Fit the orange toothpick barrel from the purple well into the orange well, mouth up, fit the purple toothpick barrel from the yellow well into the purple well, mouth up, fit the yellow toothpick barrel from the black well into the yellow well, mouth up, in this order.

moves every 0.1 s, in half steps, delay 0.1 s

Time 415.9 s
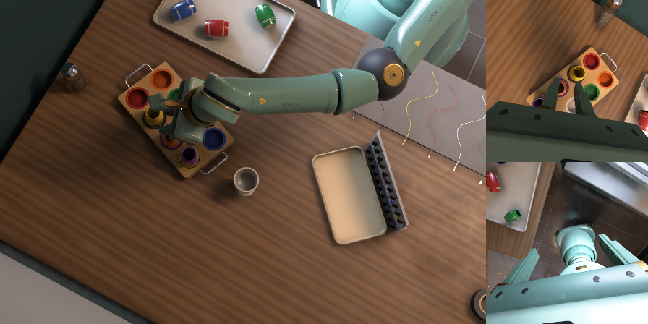C575 R530778464501600500484500599110e526721536 L470806350451587507519502598026e566771360

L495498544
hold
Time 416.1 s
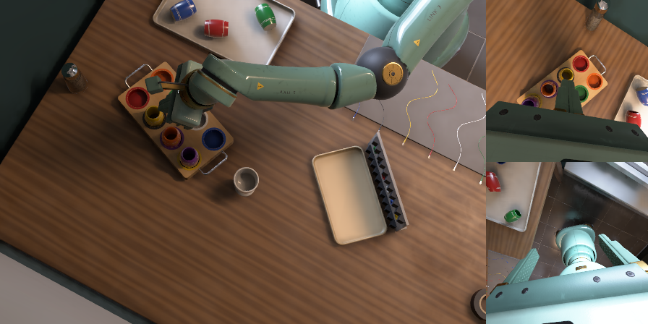C575 R530778464501600500484500599110e526721536 L469805357451587507519503598000e566771360

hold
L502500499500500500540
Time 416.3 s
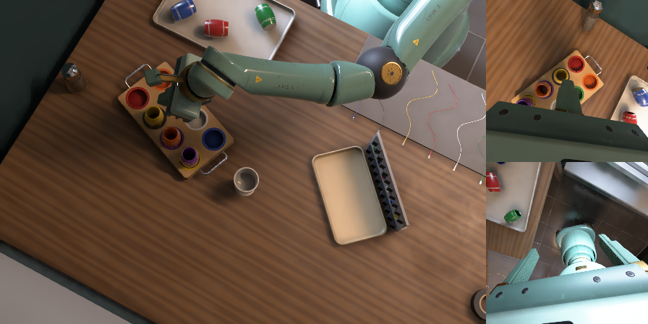C575 R530778464501600500484500599110e526721536 L469805357451587507519503598000e566771360

L504508489500500500540
L506516474500500500540
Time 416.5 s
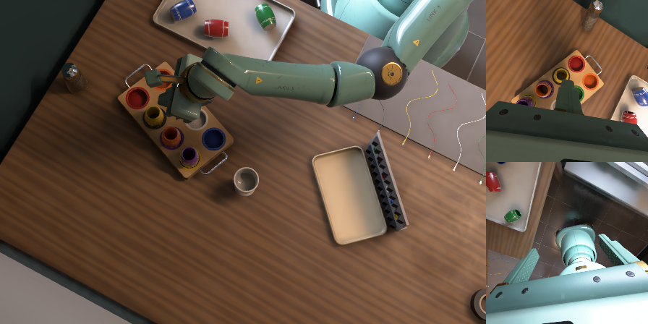C575 R530778464501600500484500599110e526721536 L469805357451587507519503598027e566772360

L508528457
L510534450
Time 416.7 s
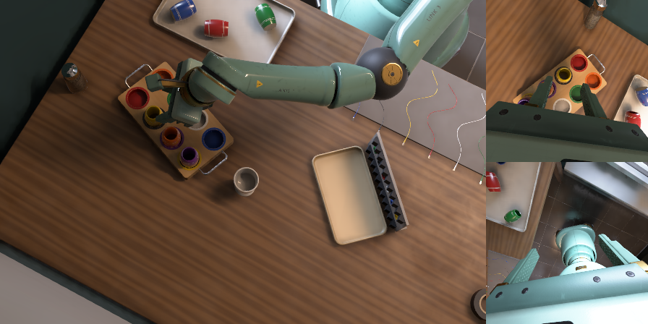C575 R530778464501600500484500599110e526721536 L469808354451587507519502598052e567772360

L508530457
L505518469
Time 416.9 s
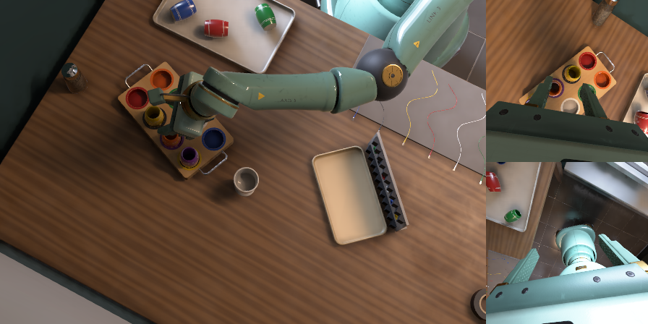C575 R530778464501600500484500599110e526721536 L470812348452587507519502598052e567773360

L504508486
L503502495
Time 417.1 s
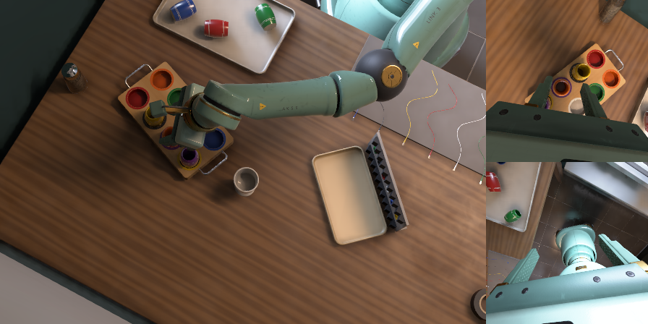C575 R530778464501600500484500599110e526721536 L471813346451587507519502598052e567774360

hold
hold
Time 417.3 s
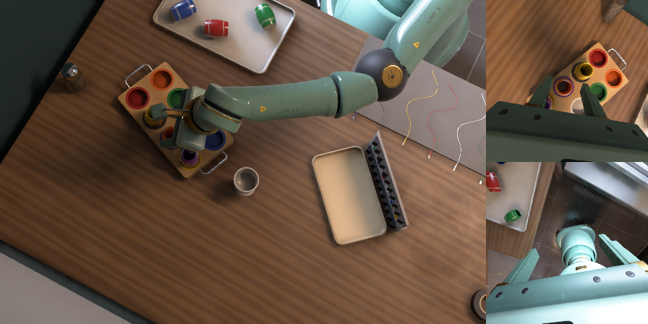C575 R530778464501600500484500599110e526721536 L471814345451587507519502598052e567774360

L501510502
L501522502
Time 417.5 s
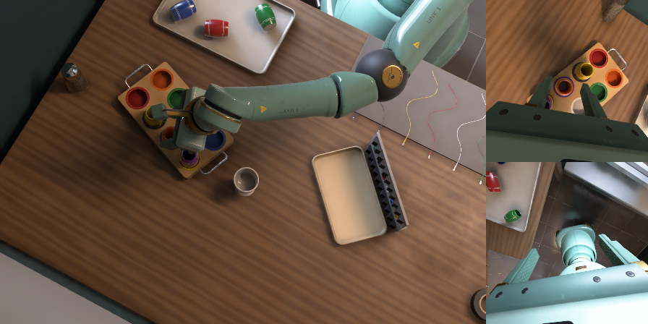C575 R530778464501600500484500599110e526721536 L471814345451587507519502598052e567774360

L501530502
L503530500
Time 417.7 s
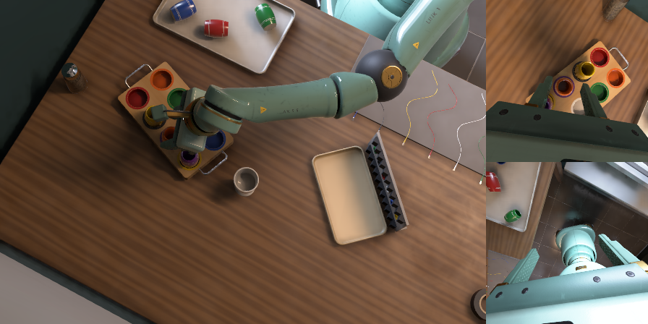C575 R530778464501600500484500599110e526721536 L471817345451587507519502598052e567776360

L503528500
L501524502
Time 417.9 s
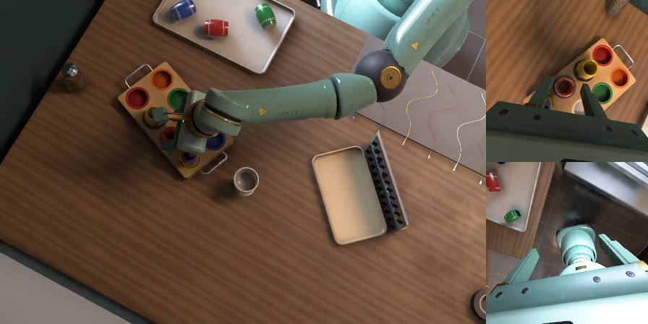C575 R530778464501600500484500599110e526721536 L471820345451587507519502598052e567777361

L500512500
hold
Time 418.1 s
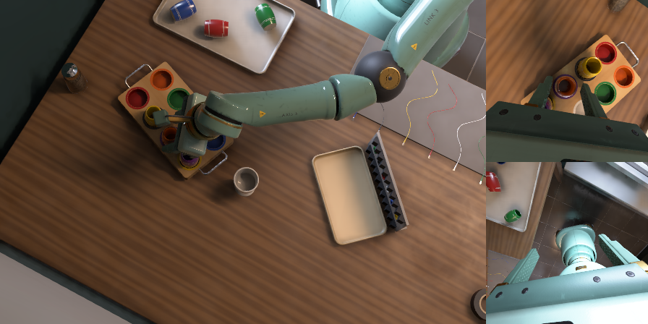C575 R530778464501600500484500599110e526721536 L471823345451587507519502598052e567778361

hold
L501500502500502500460
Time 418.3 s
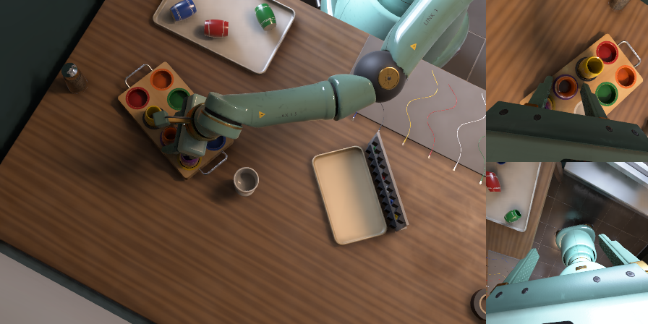C575 R530778464501600500484500599110e526721536 L471823345451587507519502598052e567778361

L501500502500502500460
L501498502500500500463
